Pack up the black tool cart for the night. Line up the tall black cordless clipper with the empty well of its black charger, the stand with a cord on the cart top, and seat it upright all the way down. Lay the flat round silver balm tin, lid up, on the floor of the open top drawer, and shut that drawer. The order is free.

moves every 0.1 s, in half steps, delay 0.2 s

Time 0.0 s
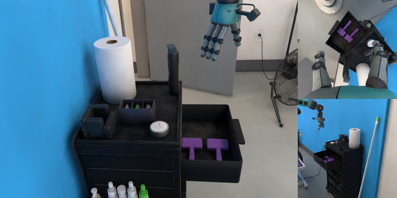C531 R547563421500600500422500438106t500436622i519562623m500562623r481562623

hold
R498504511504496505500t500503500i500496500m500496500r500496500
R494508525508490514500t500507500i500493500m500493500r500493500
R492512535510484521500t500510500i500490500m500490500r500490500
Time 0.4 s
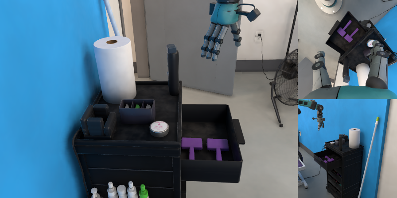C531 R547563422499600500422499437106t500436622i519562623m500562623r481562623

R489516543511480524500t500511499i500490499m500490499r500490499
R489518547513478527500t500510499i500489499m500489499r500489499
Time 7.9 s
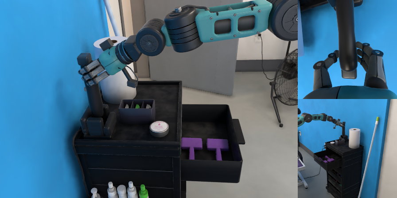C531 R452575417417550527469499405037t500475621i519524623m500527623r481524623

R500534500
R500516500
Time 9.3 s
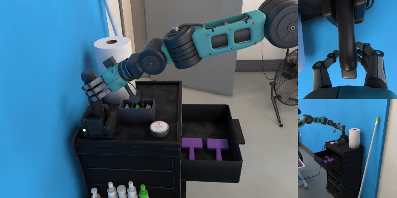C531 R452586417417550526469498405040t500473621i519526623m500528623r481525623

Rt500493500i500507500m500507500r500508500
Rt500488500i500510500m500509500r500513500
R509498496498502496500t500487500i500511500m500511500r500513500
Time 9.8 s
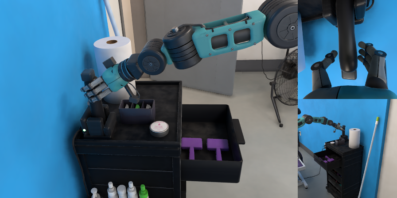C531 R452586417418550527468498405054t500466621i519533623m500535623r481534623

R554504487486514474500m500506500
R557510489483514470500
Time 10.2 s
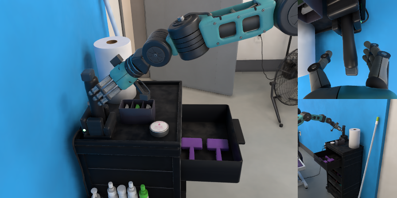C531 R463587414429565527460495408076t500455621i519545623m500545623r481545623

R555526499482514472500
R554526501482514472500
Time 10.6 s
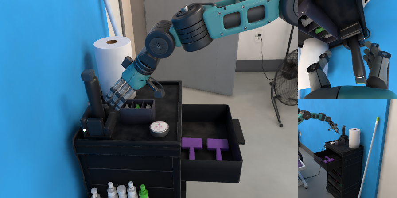C531 R475593414448582523449492414078t500453621i519545623m500546623r481546623

R554528501483514470500
R553528503483514470500
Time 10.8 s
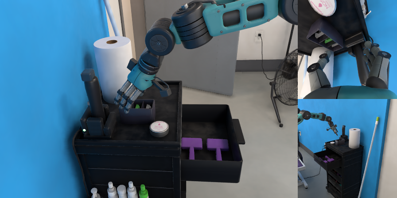C531 R481596414459589519444493417078t500453621i519545623m500546623r481546623

R551530502482514469500
R548532502480516471500
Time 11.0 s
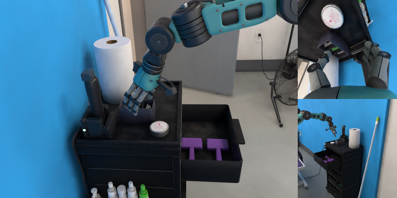C531 R486598414468593517440493420078t500453621i519545623m500546623r481546623

R544534502482516472500
R532532502484512476500
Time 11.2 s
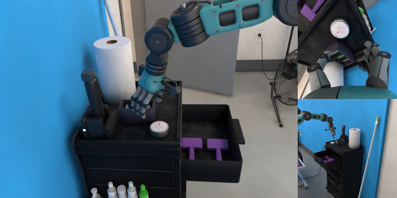C531 R493602414482598510434496425078t500453621i519545623m500546623r481546623

R516528501487508483500
R503520499493504489500
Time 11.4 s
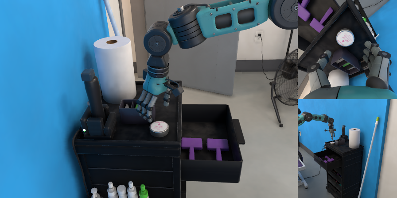C531 R497605414490599506430497428078t500453621i519545623m500546623r481546623

R500512500
R500506500
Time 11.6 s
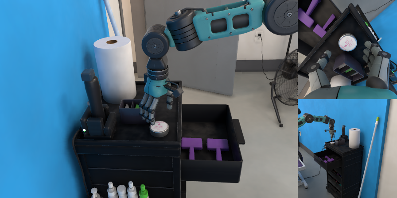C531 R499609414498600501428499431078t500453621i519545623m500546623r481546623

hold
hold
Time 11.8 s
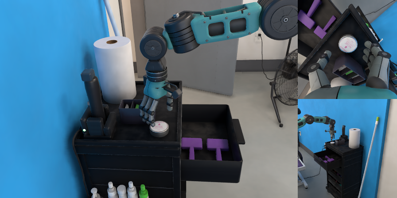C531 R499610414500600500428500431078t500453621i519545623m500546623r481546623

hold
R499518502t500504500i500497500m500497500r500497500
R497538501t500505501i500498500m500499500r500499500
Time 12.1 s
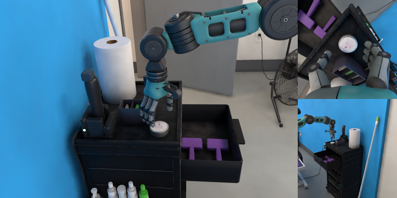C531 R499610414500600500428500431078t500453621i519545623m500546623r481546623

R499550502t500513500i500494500m500495500r500495500
R500550500t500502500i500498500m500498500r500498500
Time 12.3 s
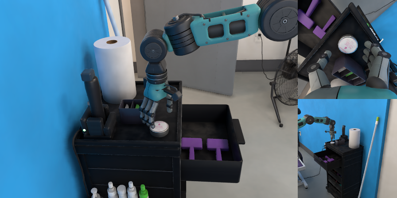C531 R499613414500600500428500431076t500454621i519545623m500545623r481545623

R500542500t500502500i500496500m500496500r500495500
R500530500t500497500i500498500m500499500r500499500
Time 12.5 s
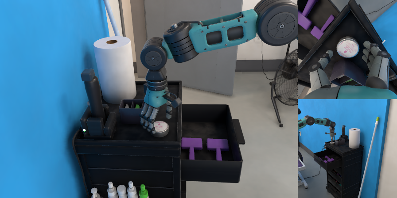C531 R499618414500600500428500431069t500459622i519542623m500543623r481543623

R500516500t500508500i500493500m500494500r500494500
Rt500498500i500499500m500499500r500499500
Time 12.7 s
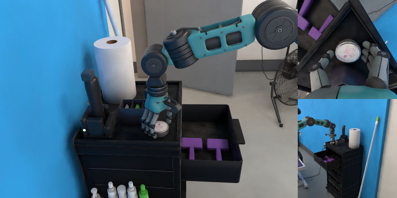C531 R499623414500600500428500431068t500459622i519541623m500542623r481541623

Rt500501500i500499500
Rt500508500i500495500m500495500r500495500
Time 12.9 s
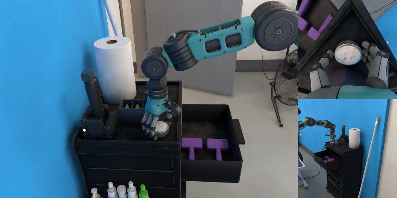C531 R499624414500600500428500431064t500461622i519538623m500539623r481539623

Rt500499500i500498500m500499500r500499500
Rt500502500i500495500m500496500r500496500
Rt500503500i500495500m500495500r500495500
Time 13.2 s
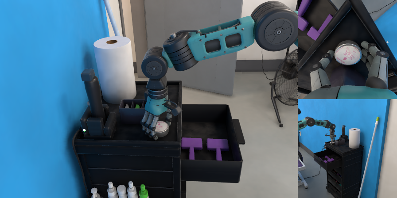C531 R499624414500600500428500431064t500461622i519538623m500539623r481539623

hold
Rt500500499i500495500m500500499r500495500
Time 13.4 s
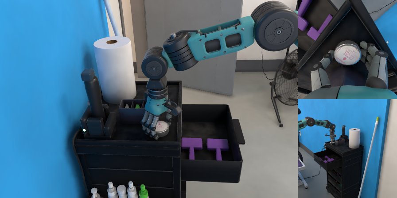C531 R499624414500600500428500431060t500462622i519535623m500537623r481536623

Rt500498500i500495500m500501500r500495500
Ri500495500r500495500
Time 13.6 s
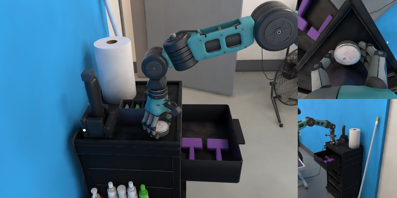C531 R499624414500600500428500431058t500463622i519531623m500536623r481532623

Rt500499500i500495500r500495500
Ri500495500r500499500
Rt500513499i500495499m500494500r500495499
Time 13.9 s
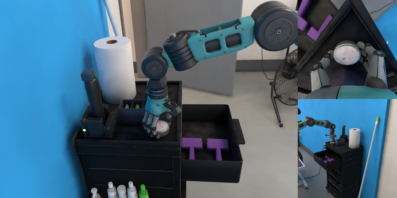C531 R499624414500600500428500431061t500461622i519528623m500537623r481530623

Rt500527495i500490498m500487499r500489498
Rt500536489i500485496m500481497r500483496
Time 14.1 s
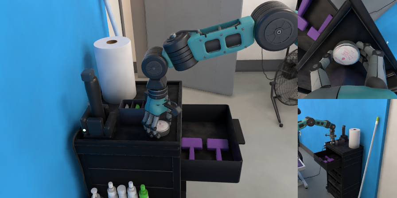C531 R499624414500600500428500431062t500461622i519527623m500537623r481529624

Ri500483495m500484497r500482495
Rt500534489i500480495m500481497r500479495
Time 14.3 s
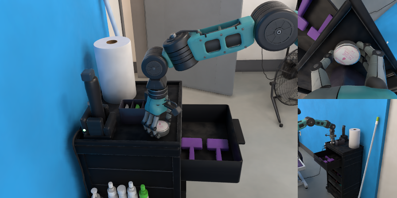C531 R499624414500600500428500431055t500464622i519527623m500534623r481529623

Rm500481496
Ri500479494
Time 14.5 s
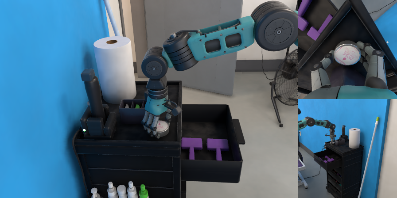C531 R499624414500600500428500431054t500465621i519527623m500534623r481529623

R500496500
R500476500
R505454503
R531446518
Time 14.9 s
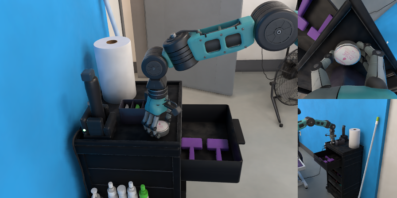C531 R499624414500600500428500431054t500465621i519527623m500534623r481529623

R563454535
R581472547
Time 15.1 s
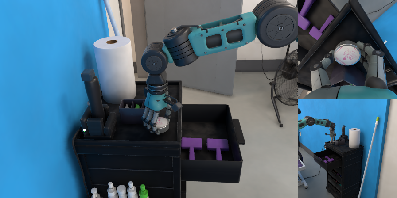C531 R499619414499600500428500431054t500465621i519527623m500534623r481529623

R591492551
R596498554
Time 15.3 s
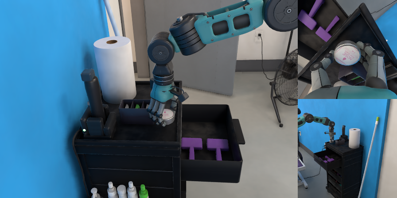C531 R506613418499600500428500431054t500465621i519527623m500534623r481529623

R593502555
R589510561
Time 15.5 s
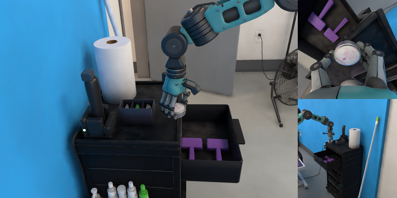C531 R516612424499600500428499431054t500465621i519527623m500534623r481529623

R580522568
R564536574
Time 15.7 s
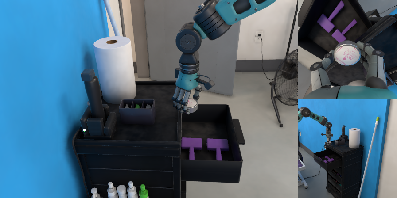C531 R526613430499600500428499431054t500465621i519527623m500534623r481529623

R551548580
R538556581
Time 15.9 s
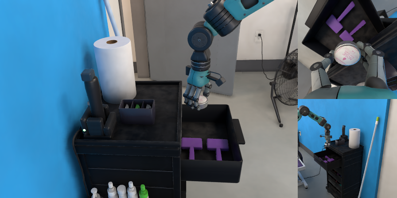C531 R535615437499600500428499431054t500465621i519527623m500534623r481529623

R531564581
R527572574
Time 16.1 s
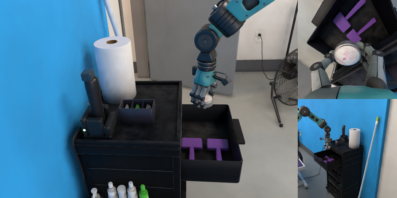C531 R541620446499600500428499431054t500465621i519527623m500534623r481529623

R522580562
R515588540500500500500
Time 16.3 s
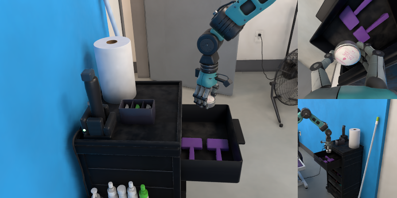C531 R545627455500600500428500431054t500465621i519527623m500534623r481529623

R507592519
R501570506
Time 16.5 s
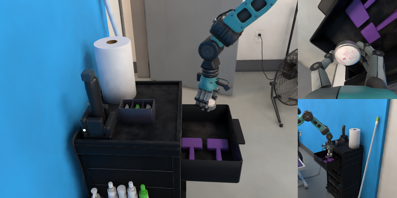C531 R547636462500600500428500431054t500465621i519527623m500534623r481529623

R499540502
R500520500
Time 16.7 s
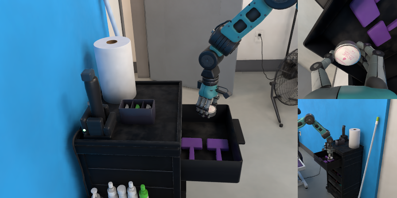C531 R548646464500600499428499431054t500465621i519527623m500534623r481529623

hold
R500500500
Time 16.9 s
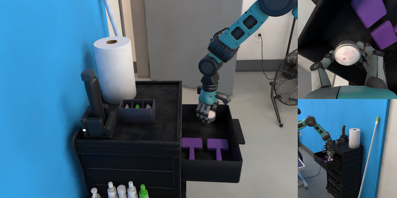C531 R548651465500600500428500431054t500465621i519527623m500534623r481529623

R500500500
hold
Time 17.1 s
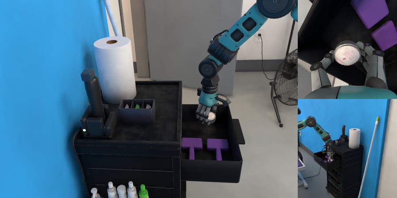C531 R548652465500600500427500431054t500465621i519527623m500534623r481529623

hold
R500520500
R500542500
R500556500
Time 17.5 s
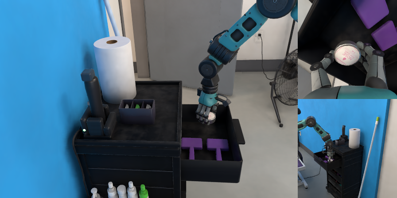C531 R548652465500600500427500431054t500465621i519527623m500534623r481529623

R497558501
R500546500
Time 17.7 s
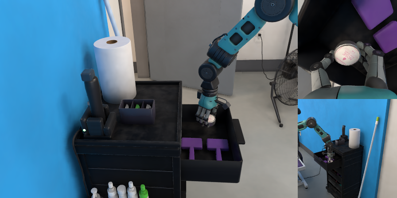C531 R548657465500600500427500431054t500465621i519527623m500534623r481529623

R500530500
R500516500
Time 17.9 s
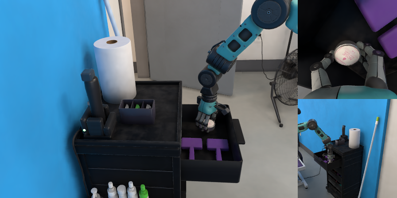C531 R548664465500600500427500431054t500465621i519527623m500534623r481529623

R500508500
hold
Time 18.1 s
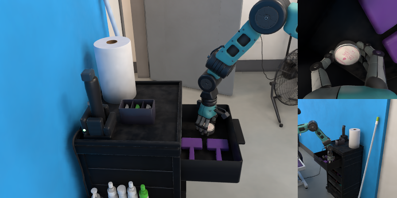C531 R548667465500600500427500431054t500465621i519527623m500534623r481529623

hold
Rt500518497i500489498m500490499r500489498
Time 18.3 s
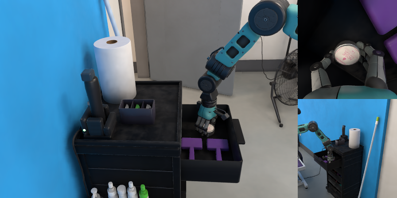C531 R548668465500600500427499431054t500465621i519527623m500534623r481529623

R500500500t500499500i500499500m500500501r500499500
Ri500501500m500501500r500501500
hold
Rt500501500i500501500m500501500r500501500
Rt500500499i500501500m500501500r500501500
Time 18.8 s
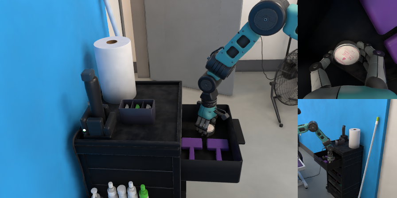C531 R548668465500600500427499431059t500462621i519529623m500536623r481531623

Rt500496500i500505500m500505500r500505500
Rt500492500i500514500m500508500r500513500
Rt500488501i500516500m500511500r500515500
Rt500492501i500512500m500507500r500511500
Rt500497500r500505499
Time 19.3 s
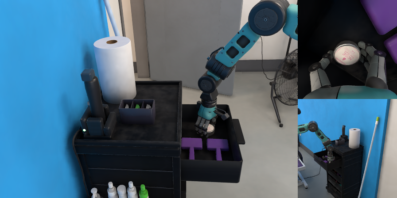C531 R548668465500600500427500431065t500460621i519533623m500539623r481535624

R500486500500498500500m500500499
R500464500502494501500m500499500
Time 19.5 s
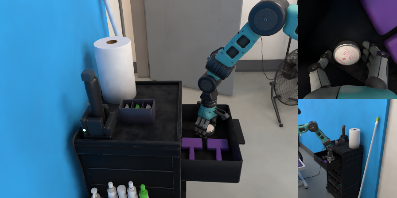C531 R548668465500600500427500431077t500453622i519543624m500545624r481544624

R500436500501490503500
R500412500501486506500t500501500r500499500
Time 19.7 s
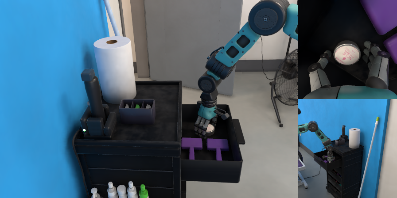C531 R548667465500600500428500431078t500453622i519545624m500546623r481545623

R508402495503482507500t500504500i500497500m500496500r500496500
R519404486503478507500i500496500r500495500
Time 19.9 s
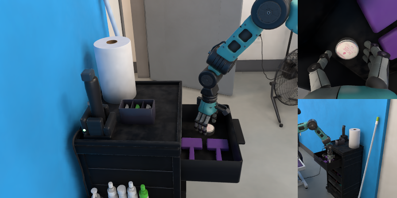C531 R548660465498600500431499428076t500454622i519545624m500545623r481545623

R537424471504472509500t500504500m500496500
R557458455502468511500t500499500i500501500m500500499r500499500
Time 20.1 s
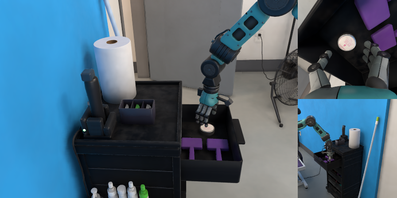C531 R549649464496600501436498424075t500455622i519545624m500544623r481544623

R573478445502466511500t500508500i500496500m500496500r500495500
R581492440505468510500t500499500i500499500m500499500r500499500
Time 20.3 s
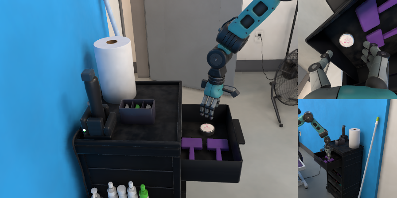C531 R551642462493600502441498419071t500457622i519542623m500542623r481542623

R580498437505468510500t500501500i500500499m500498500r500498500
R580498437504466512500t500509500i500495500m500494500r500495500
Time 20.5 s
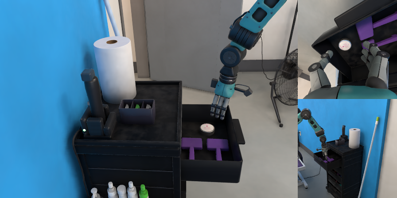C531 R558638457488599502452496412070t500457622i519542624m500541623r481541623

R575504441502466511500t500500499i500499500m500499500r500501500
R565516449504466509500t500499500m500501500
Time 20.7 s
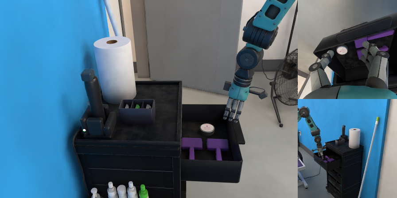C531 R567638450484599503464497407066t500459622i519540623m500540623r481539623

R547538463505468510500
R522562481502470511500
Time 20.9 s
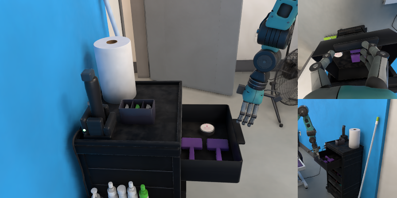C531 R577638441478597502480497402060t500463622i519538623m500537623r481537623

R506562494502476508500
R500544500501484506500
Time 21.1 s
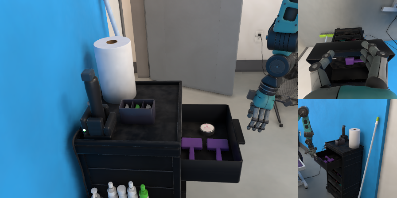C531 R583642437474596501492499400064t500460622i519539623m500539623r481539623

R498524499501492503500
R500512500502496501500
